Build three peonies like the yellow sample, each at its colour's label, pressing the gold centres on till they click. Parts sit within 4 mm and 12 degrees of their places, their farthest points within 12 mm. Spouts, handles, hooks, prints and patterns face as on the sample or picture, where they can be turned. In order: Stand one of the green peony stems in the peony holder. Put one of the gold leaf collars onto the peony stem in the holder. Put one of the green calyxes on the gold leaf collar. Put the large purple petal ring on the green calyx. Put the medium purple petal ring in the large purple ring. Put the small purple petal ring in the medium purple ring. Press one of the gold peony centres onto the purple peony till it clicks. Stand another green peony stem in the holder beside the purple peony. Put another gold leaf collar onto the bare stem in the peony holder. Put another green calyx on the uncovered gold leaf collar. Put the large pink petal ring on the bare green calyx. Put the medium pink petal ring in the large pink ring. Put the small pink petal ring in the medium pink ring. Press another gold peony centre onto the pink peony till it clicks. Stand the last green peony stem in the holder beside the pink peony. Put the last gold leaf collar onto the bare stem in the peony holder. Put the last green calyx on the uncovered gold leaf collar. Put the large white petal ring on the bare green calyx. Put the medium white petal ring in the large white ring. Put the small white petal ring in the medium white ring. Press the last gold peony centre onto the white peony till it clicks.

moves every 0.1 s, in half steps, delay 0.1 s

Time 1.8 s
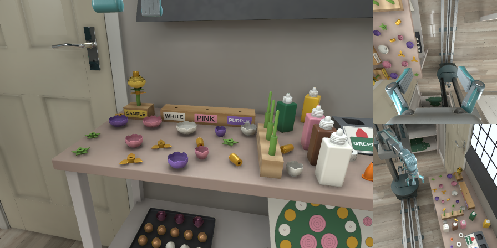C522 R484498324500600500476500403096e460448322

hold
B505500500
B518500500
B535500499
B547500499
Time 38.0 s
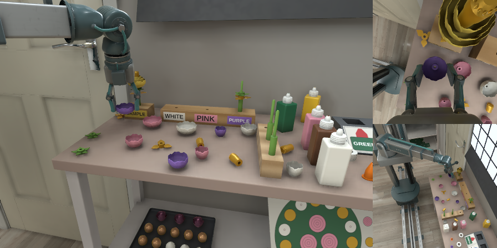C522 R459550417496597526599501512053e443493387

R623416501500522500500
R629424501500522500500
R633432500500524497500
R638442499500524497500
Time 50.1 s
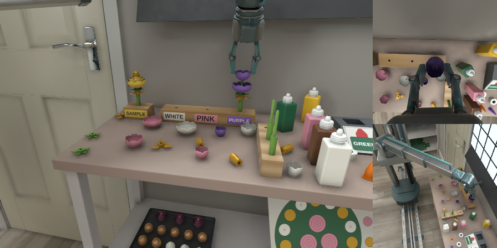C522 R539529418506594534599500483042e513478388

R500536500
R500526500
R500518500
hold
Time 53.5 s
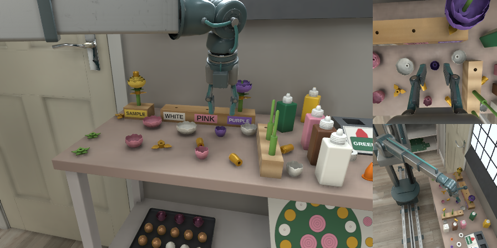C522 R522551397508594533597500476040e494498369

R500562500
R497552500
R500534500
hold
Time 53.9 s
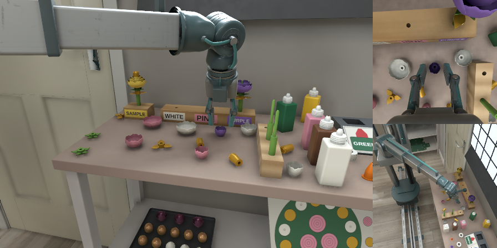C522 R522559397508594533597500476040e494504369

hold
hold
hold
R500500500500500500484
hold
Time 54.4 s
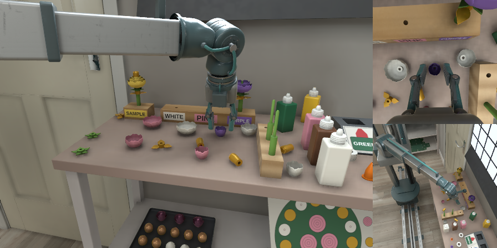C522 R522561397508594533597500476040e494506369

hold
hold
hold
hold
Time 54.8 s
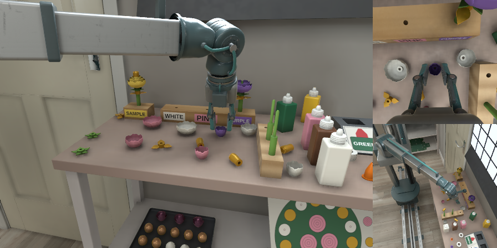C522 R522561397508594533597500476030e494506369

hold
R500500500500500500490
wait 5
R500484500
R500462500
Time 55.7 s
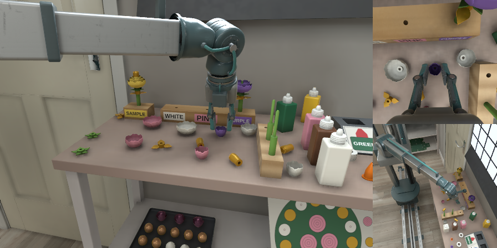C522 R522561397508594533597500476030e494505369

R500424500
R501394502
R512372508500496500500
R529368517500494500500
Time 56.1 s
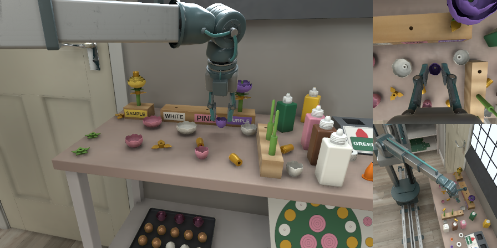C522 R522549397508594533597500476030e494493369

R555378532500488500500
R573394547500484500500
R580420570500482500500
R572446588500484500500
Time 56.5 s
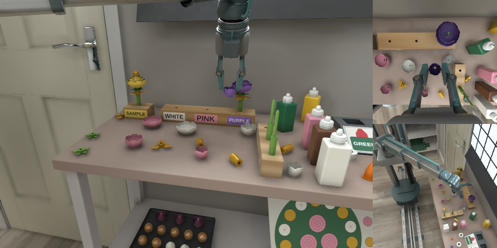C522 R528532401507594533598500481030e502480372

R554472591
R533490580500494500500
R518500554
R508502530
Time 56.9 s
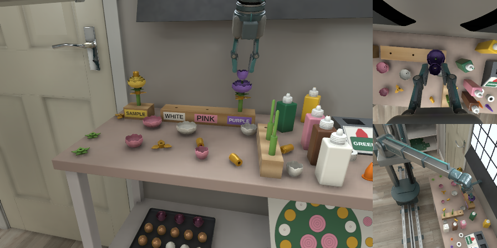C522 R539525415504594533599500488030e514474387

R503502516
hold
R500500503
hold
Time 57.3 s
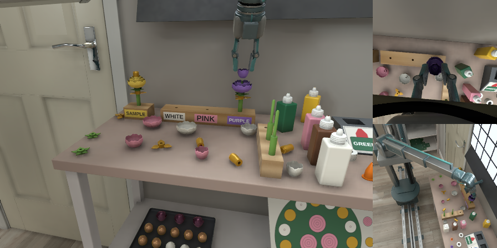C522 R539526418504594534599500488030e514475388

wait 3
R500510500
R500518500
R500532500
R500536500
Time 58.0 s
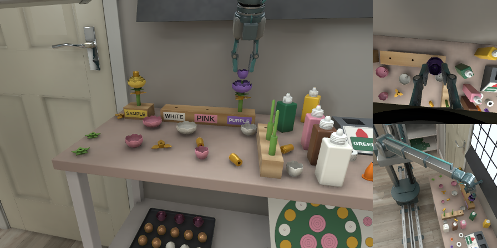C522 R539527418504594534599500488030e514477388

R500532500
R500522500
hold
hold
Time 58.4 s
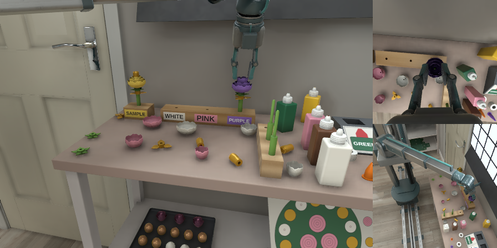C522 R539532418504594534599500488030e514480388

hold
hold
R500502500500500500510
hold
hold
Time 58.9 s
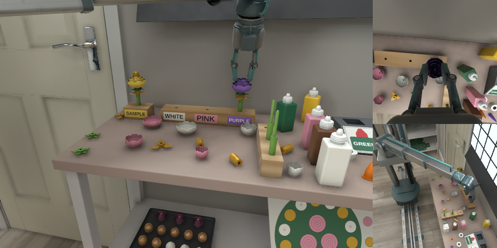C522 R539533418504594534599500488030e514481388

hold
hold
hold
R500498497
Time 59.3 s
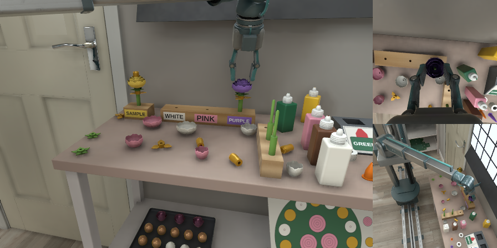C522 R539533418504594534599500488040e514481388

R498488483
R494482463497498500500
R485488431490490501500
R474504403477482501500
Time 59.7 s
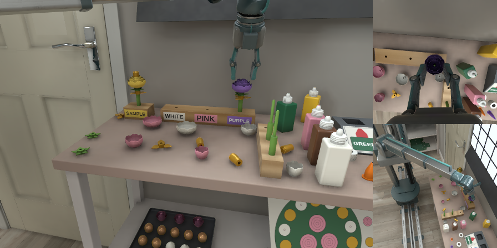C522 R538531414504595532599500489040e514479385

R468526387469476501500
R465544384462472502500
R463556388460470500500
R464560393459470499487
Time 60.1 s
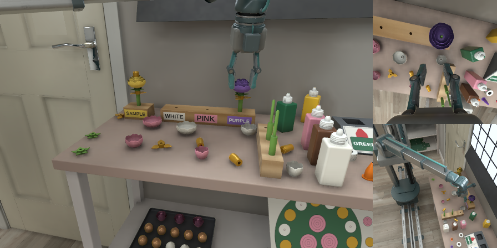C522 R533536396500599515600500503040e510481378

R463562394458468497500
R464562393458468494500
R464560396457468493500
R468558400460470490500
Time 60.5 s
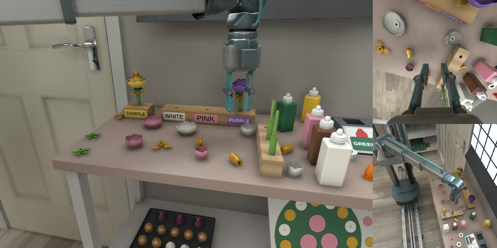C522 R528546379502600493598500520027e504490374

R471550416465476491500
R479538433472480493500
R486526457
R493516474490492498500
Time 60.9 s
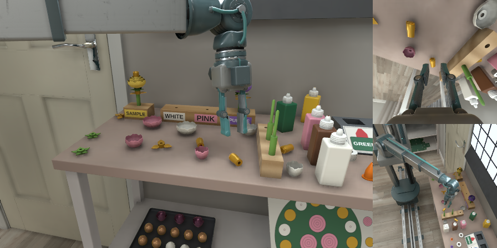C522 R524553368508597478595500532027e496497371

hold
hold
R499500498
hold
hold
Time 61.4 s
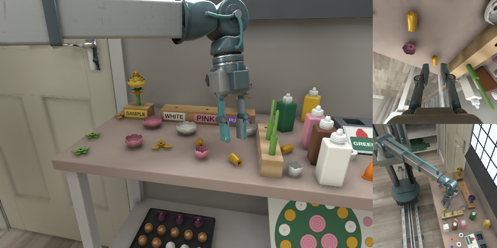C522 R523554366508597476594500534027e496498370

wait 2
R500520500
R500538500499502498500
R498556501
R498562501
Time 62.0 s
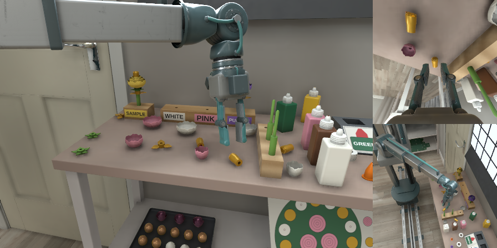C522 R523557366508597476594500533027e495500370

R500550500
R500534500
hold
hold
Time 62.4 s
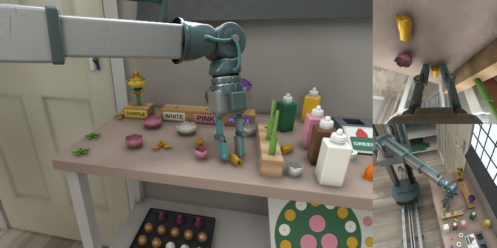C522 R523565366509596475594500533027e495508371

R500502500
hold
hold
R500500500500500500484
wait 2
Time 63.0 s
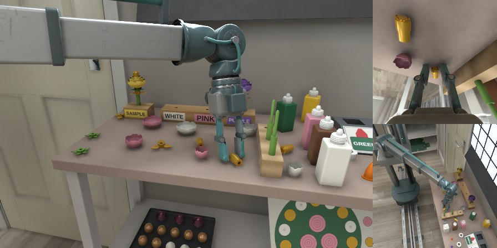C522 R523565366509596475594500533023e495508371

hold
hold
hold
R500500500500500500490
hold
